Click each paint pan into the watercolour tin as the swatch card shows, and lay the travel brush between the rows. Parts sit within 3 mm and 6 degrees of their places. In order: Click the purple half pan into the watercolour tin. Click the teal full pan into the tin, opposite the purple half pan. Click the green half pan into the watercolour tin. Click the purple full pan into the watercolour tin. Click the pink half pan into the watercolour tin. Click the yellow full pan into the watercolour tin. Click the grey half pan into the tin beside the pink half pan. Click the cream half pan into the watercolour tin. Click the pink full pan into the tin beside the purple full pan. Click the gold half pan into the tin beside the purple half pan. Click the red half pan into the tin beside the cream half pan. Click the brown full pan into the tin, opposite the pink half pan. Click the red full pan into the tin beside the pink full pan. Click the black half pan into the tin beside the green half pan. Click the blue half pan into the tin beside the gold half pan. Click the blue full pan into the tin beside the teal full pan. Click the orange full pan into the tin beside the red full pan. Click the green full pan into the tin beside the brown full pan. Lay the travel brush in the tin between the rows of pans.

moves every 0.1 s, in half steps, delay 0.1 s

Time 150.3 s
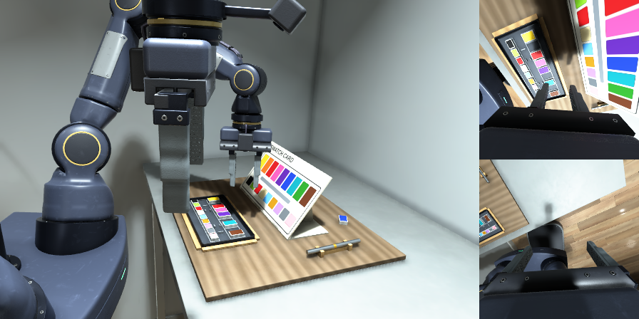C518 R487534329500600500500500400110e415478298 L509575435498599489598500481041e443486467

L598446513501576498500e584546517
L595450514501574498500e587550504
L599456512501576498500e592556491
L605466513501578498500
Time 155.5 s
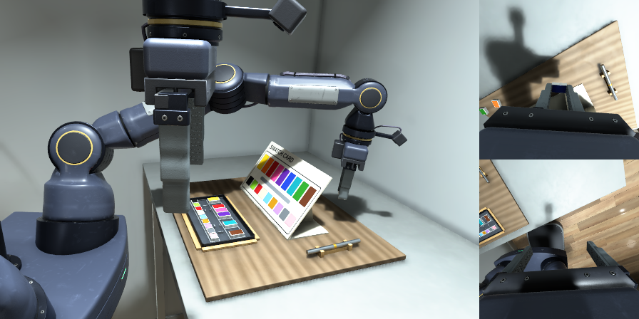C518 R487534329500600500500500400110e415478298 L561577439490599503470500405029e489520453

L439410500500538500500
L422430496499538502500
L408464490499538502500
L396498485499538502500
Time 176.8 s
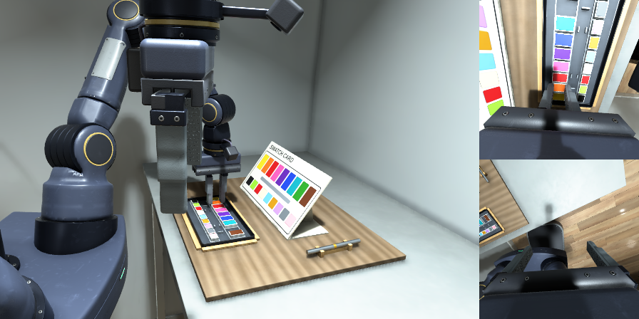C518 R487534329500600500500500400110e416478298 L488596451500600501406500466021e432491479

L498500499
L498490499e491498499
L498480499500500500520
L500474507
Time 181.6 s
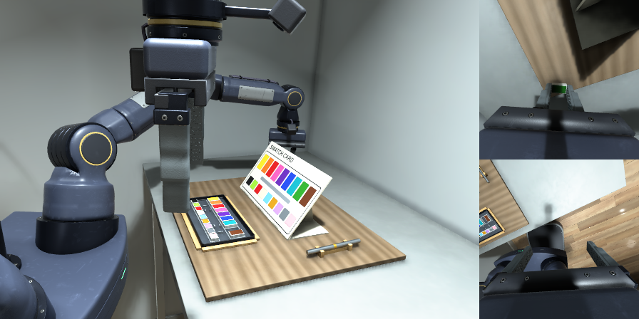C518 R487534329500600500500500400110e415478298 L537593511500600500401500510029e461527495

L445446478500496500500
L425448470500494500500e425438507
L411454461499490502500e415434501
L406462454499486502500e413430488
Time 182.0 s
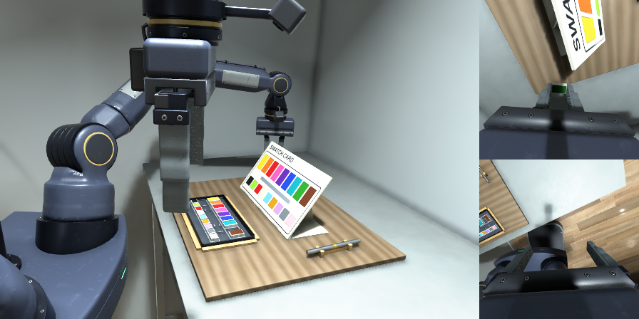C518 R487534329500600500500500400110e415478298 L523583506500600501400500506029e446514496

L407470445499486502500e416428476
L418480431499486502500e431434467
L430486419499486502500e444438461
L449496405498484499500e464450459
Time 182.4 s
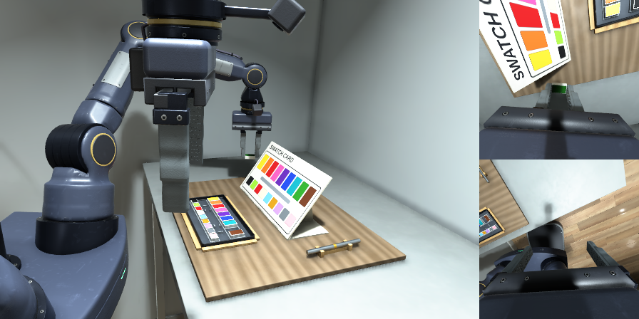C518 R487534329500600500500500400110e415478298 L506579492500600501400500495029e431499489

L465504396498484499500e483462463
L479510390500486500500e500474469
L488510391500486500500
L489514392498486499500
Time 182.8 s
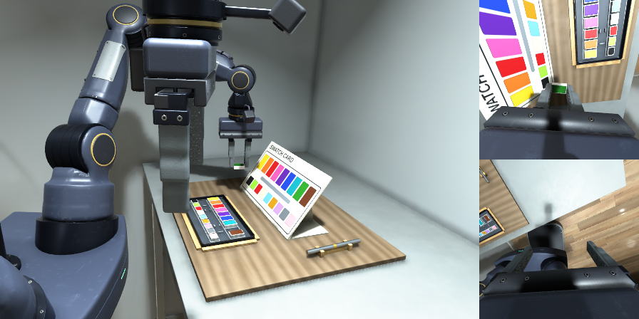C518 R487534329500600500500500400110e416478298 L501581470500600501401500484029e429493482

L491516389497484501500
L494516393499486502500
L495518391500486500500
L495520391498486499500e554514496
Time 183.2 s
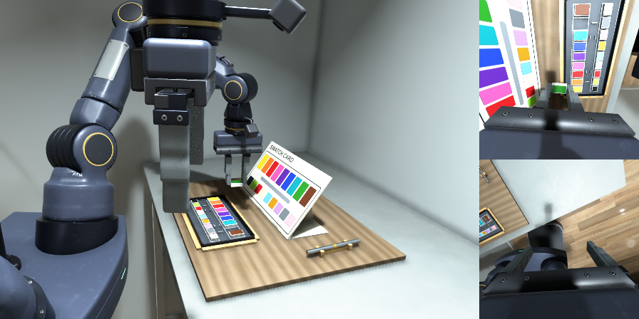C518 R487534329500600500500500400110e416478298 L500584447500600501403500474029e437492479

L495522394498486499500e563520494
L496522401500490500500e567520490
L495522412500494500500
L496520434
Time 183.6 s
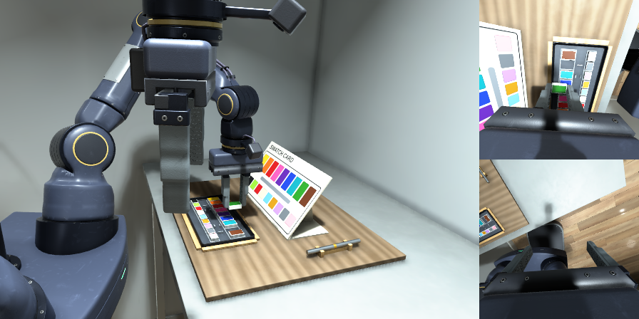C518 R487534329500600500500500400110e415478298 L499589426500600501406500467029e451496477

L499516457498498499500
L499514476
L498512487
L498508496
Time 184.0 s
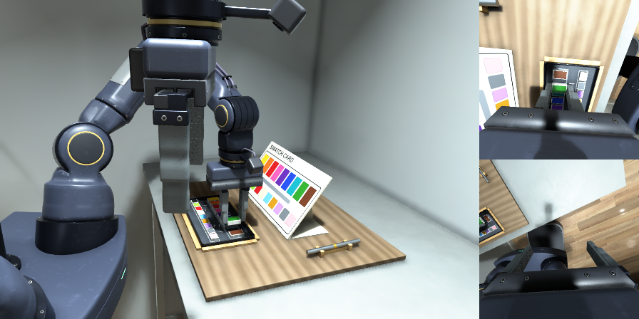C518 R487534329500600500500500400110e415478298 L499593420500600500406500466029e456498475

L497504501
hold
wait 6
L500500500
hold
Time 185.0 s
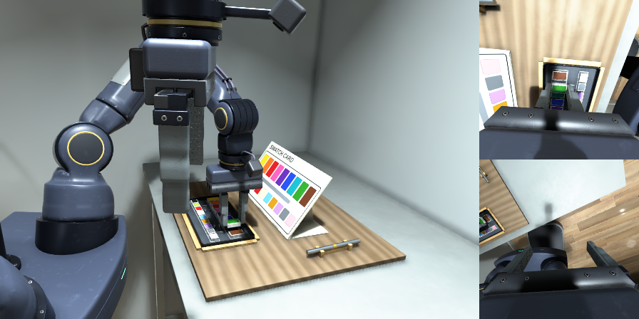C518 R487534329500600500500500400110e415478298 L499594420500600500406500466029e457498475

hold
hold
L498504499502500501500
L498510499
L500514500
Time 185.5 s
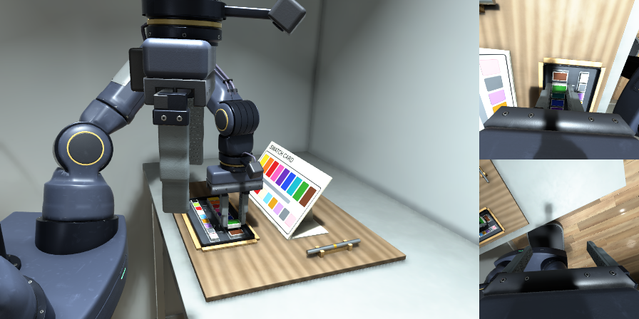C518 R487534329500600500500500400110e415478298 L499595420499600501406500466029e458499475

L499512502
L497512501
L497512501
L498516499
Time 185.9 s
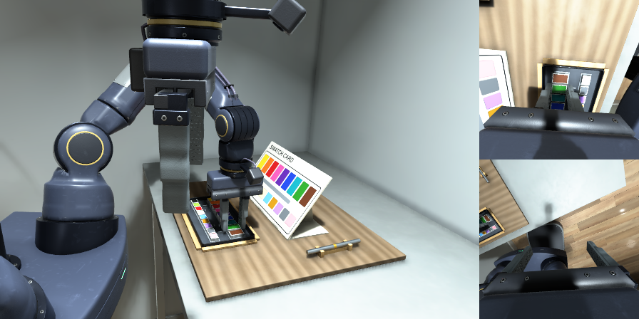C518 R487534329500600500500500400110e415478298 L499597420500600501406500466029e459500475

L498520499
L497522501
hold
hold
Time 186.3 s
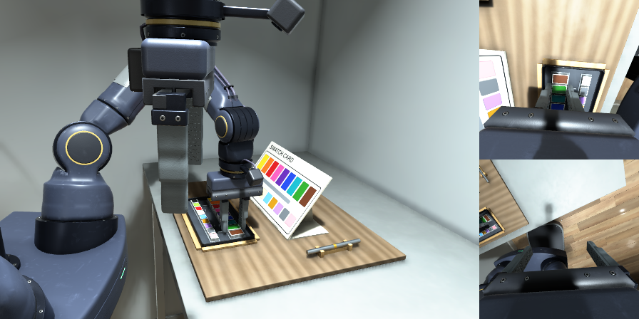C518 R487534329500600500500500400110e416478298 L499597420500600501406500466029e460500475

L499522502
L499524502
L499526502
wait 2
L497512501
L497502501501498498510
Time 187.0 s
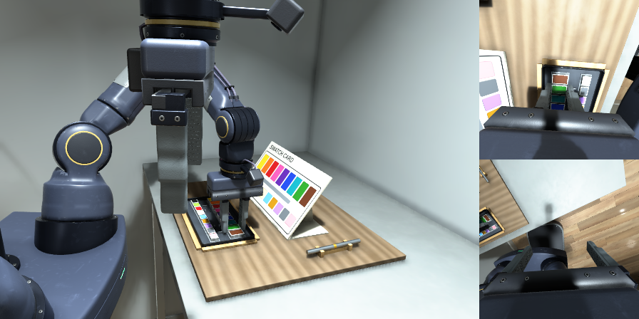C518 R487534329500600500500500400110e415478298 L499597420499600501406500467029e460500475

L498500499501498498508
hold
hold
hold
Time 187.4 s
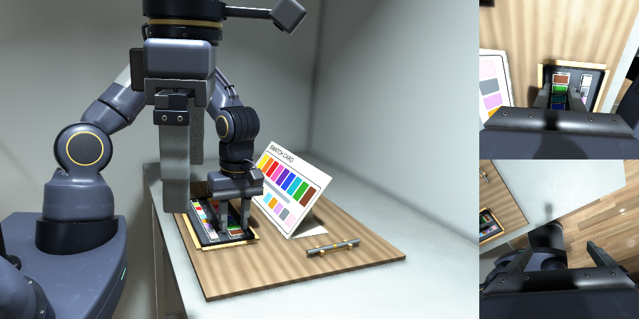C518 R487534329500600500500500400110e416478298 L499597420499600501406500466037e459500474

hold
L497500501
L497490501
L497480501
L498482499
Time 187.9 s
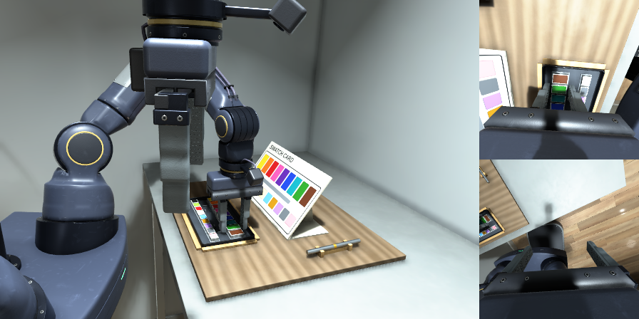C518 R487534329500600500500500400110e415478298 L499596420500600501406500466037e458499474

L500490500498500499500
hold
L499500502
hold
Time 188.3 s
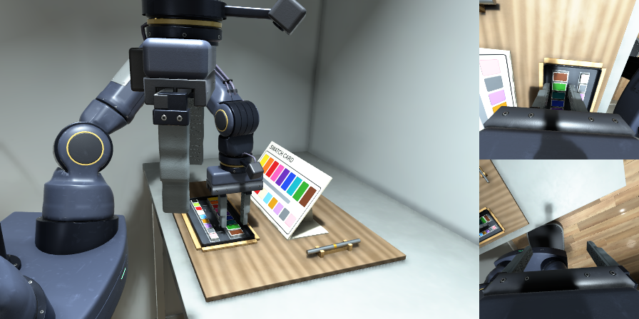C518 R487534329500600500500500400110e415478298 L499594420500600500406500466037e457498475

L497500501500500500484
hold
hold
hold
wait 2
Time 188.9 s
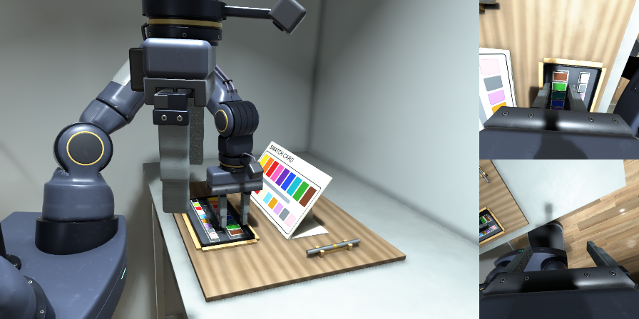C518 R487534329500600500500500400110e415478298 L499594420500600500406500466022e457498475

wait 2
L498500499
L498502499e506508506
L498506499
L497510501
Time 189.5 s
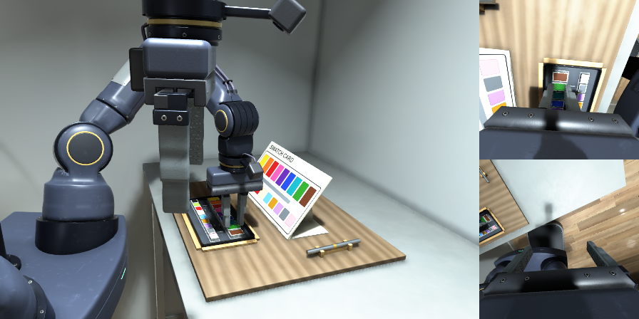C518 R487534329500600500500500400110e415478298 L499595420500600500406500466021e458499475

L498512499
L498516499
L497520501
L497524501
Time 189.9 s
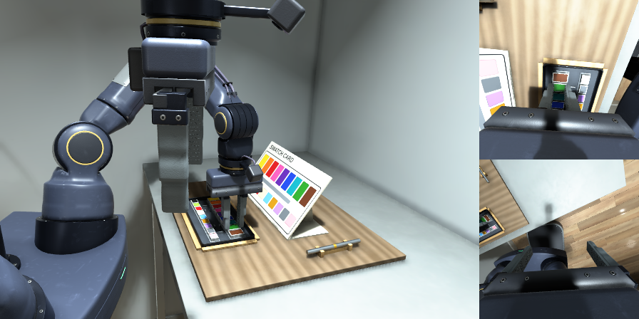C518 R487534329500600500500500400110e416478298 L499596420501600501406501466021e458500475

L499524502
hold
hold
L498512499
L497500501
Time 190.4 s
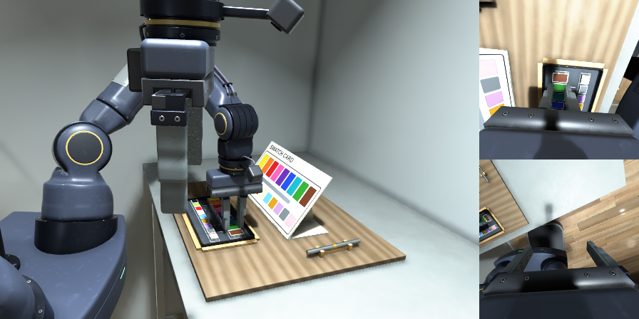C518 R487534329500600500500500400110e415478298 L499596420500600500406500466021e458500475

L498490499
L498478499500502500500
L506464494500506500500
L518462490500514500500
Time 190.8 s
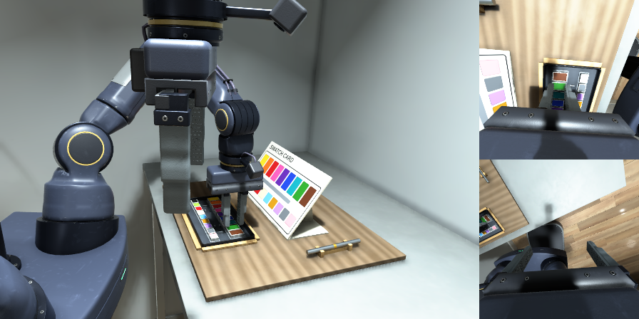C518 R487534329500600500500500400110e415478298 L499592420500600500405500468021e457498475

L535472482500532500500
L546486475503554499500
L557496469503570499500e562546491
L562498465503582499500e567552487
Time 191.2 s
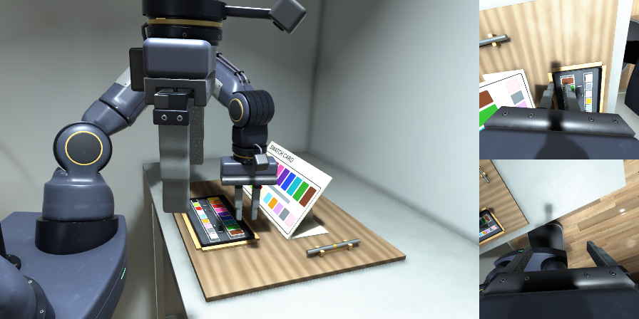C518 R487534329500600500500500400110e415478298 L509588415500600501400500502021e465503473

L563500466504584498500e564550481
L563500466504586498500e560546476
L563500466504586498500e555544473
L564498465502586497500e549542470
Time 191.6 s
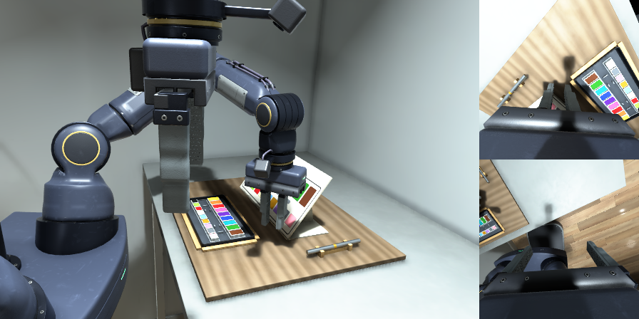C518 R487534329500600500500500400110e415478298 L523588408502600503420500560021e478514468

L561498467502578497500e542538470
L557500469502570497500e538536469
L548504476502546497500
L539508479499524497500
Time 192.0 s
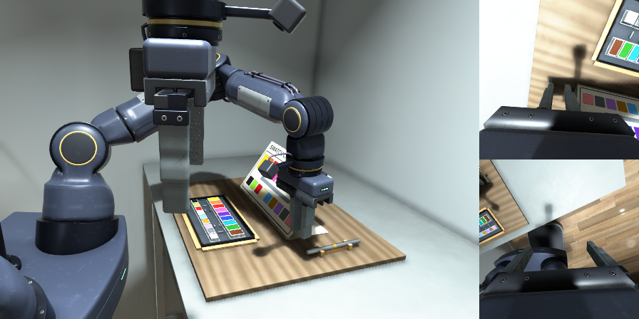C518 R487534329500600500500500400110e415478298 L535589401505600503457499590021e486521462

L522512488499510497500
L509514496
L503510499
L500504500
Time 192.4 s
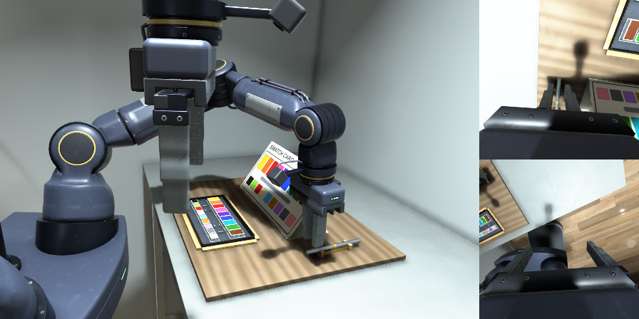C518 R487534329500600500500500400110e415478298 L538591399506600503461500592021e488523460

L498502499
hold
hold
hold
L497508501
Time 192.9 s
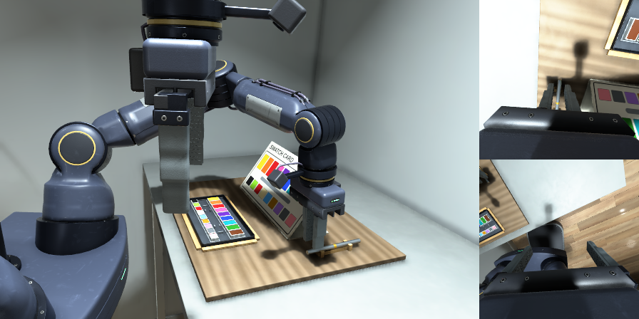C518 R487534329500600500500500400110e415478298 L538592399506600503461500592021e488523460

L497518501
L497524501
L497520501
L499512502
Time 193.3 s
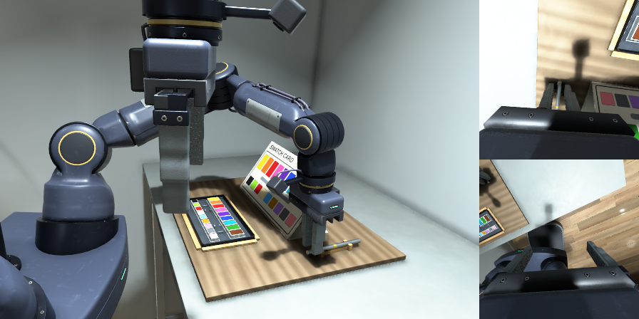C518 R487534329500600500500500400110e415478298 L538596399506600503461500592021e489525460

hold
hold
L498498499500498500479
hold
L497500501
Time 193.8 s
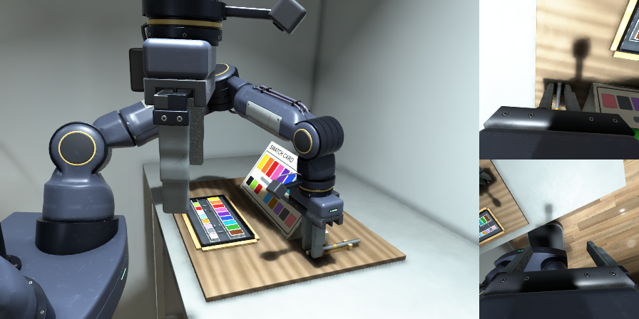C518 R487534329500600500500500400110e415478298 L538597399506600503460500592021e489525460

hold
hold
hold
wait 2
L500488500
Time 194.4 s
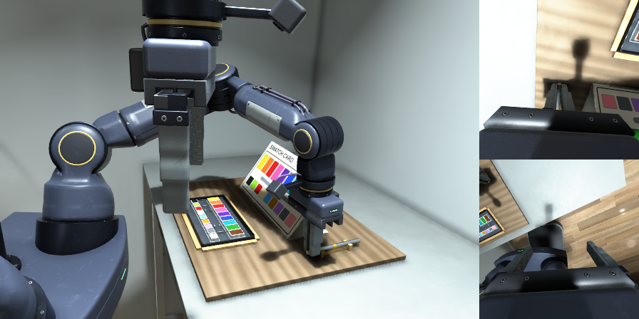C518 R487534329500600500500500400110e415478298 L538597399506600503460500592008e489525460

L498478499
L493470496
L484468488e498490496
L467460477499492502500
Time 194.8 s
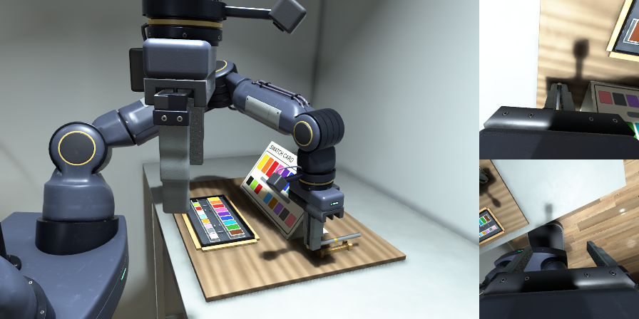C518 R487534329500600500500500400110e415478298 L537592398506600503460500592008e488523460

L450452467499478502500
L429450463499452502500
L416458469499430502500
L410470494498420503500e464452508
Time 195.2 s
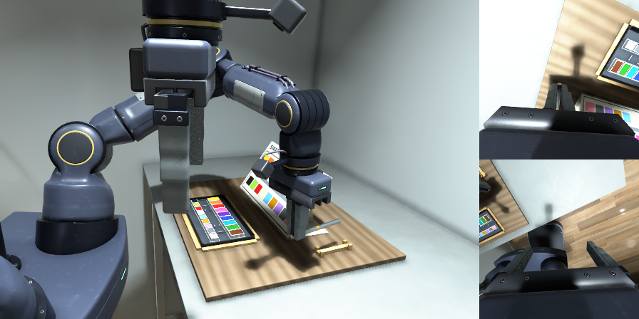C518 R487534329500600500500500400110e415478298 L524582391504600503434501575008e483513457

L409482521498418503500e452454529
L417498550495416504500e438454546
L425508569496412502500e425452552
L431520582496412502500
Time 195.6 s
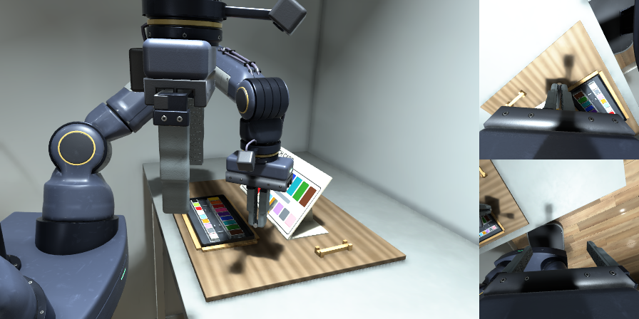C518 R487534329500600500500500400110e415478298 L506581400501600502403501523008e470503466

L439528580496418502500
L446530572497430501500
L453528565497446501500
L462526550500468500500
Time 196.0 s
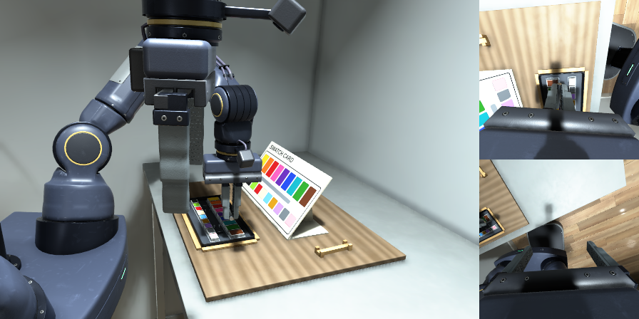C518 R487534329500600500500500400110e415478298 L495587415500600500404500473008e454495473

L474522534500486500500
L484518518
L492514509
L495510504500500500500
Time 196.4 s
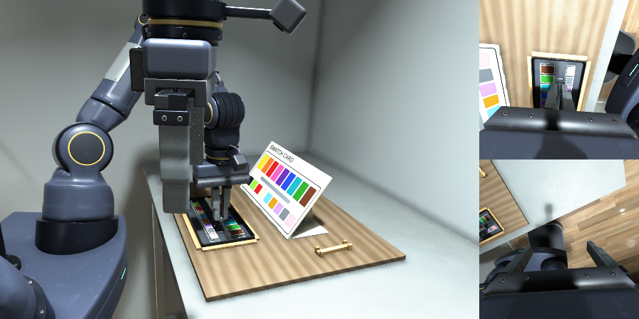C518 R487534329500600500500500400110e416478298 L491591420500600500406500467008e450494474

L497506501
hold
hold
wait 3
L498504499
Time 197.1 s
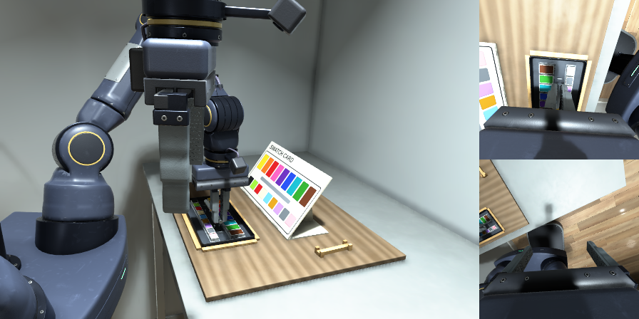C518 R487534329500600500500500400110e415478298 L491592420500600500406500466008e451494474

L499510497
L499514497
L497512501e511512505
L498508503
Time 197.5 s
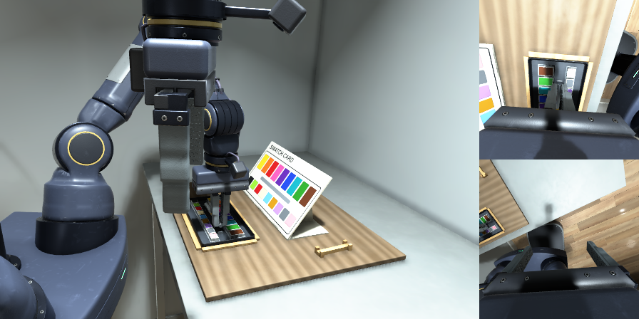C518 R487534329500600500500500400110e415478298 L491595420500600500406500466008e453496475

L497504505
L498502503
L496500502
hold
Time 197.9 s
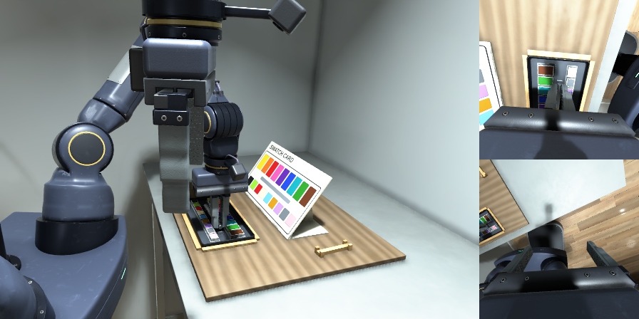C518 R487534329500600500500500400110e415478298 L491596421500600500406500466008e453496475

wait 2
L499500502500498500510
L499500502500498500507
hold
L498498499
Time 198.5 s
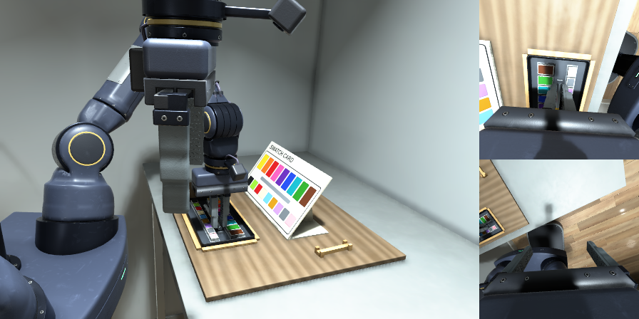C518 R487534329500600500500500400110e415478298 L491596421500600500406500466018e453496475

L498492499
L498482499
L498464499500502500530
L498440499
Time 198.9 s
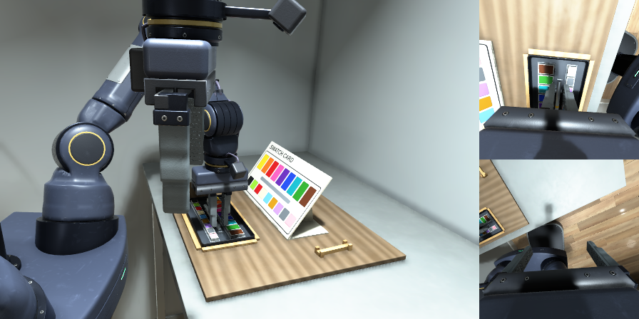C518 R487534329500600500500500400110e415478298 L491594421500600500406500466015e450494475

L499420502
L499410502
L498414499
L498432499e464482490
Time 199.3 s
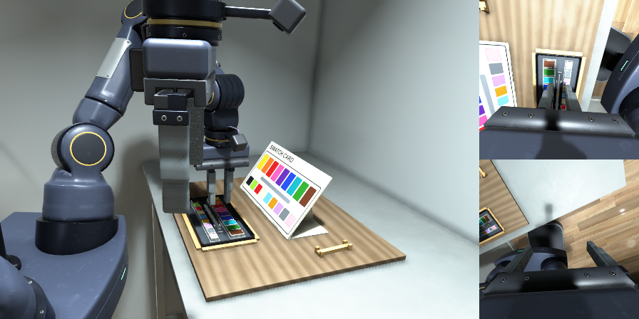C518 R487534329500600500500500400110e415478298 L491577421500600500406500466037e439487471

L498454499e480490495
L497470501e486494496
L497482501
L497490501
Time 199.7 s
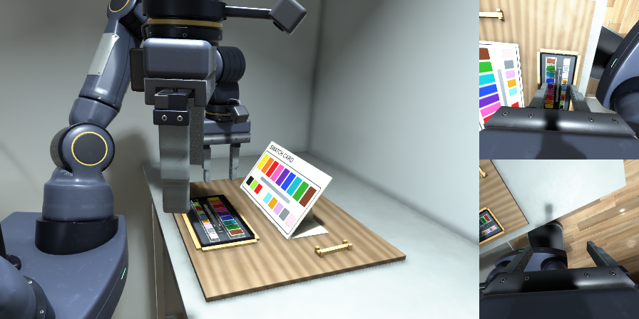C518 R487534329500600500500500400110e416478298 L491568421500600500406500467045e435486470

L498494499
hold
hold
hold
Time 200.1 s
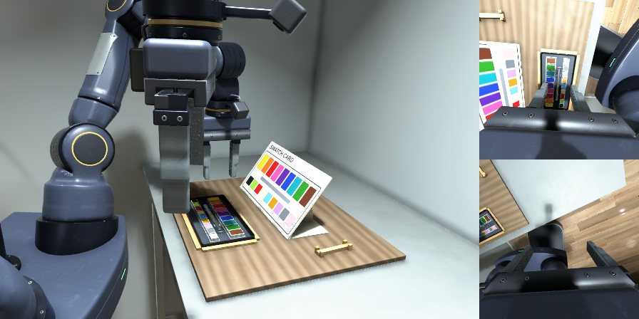C518 R487534329500600500500500400110e416478298 L491567421500600500406500467045e435486470

hold
hold
hold
hold
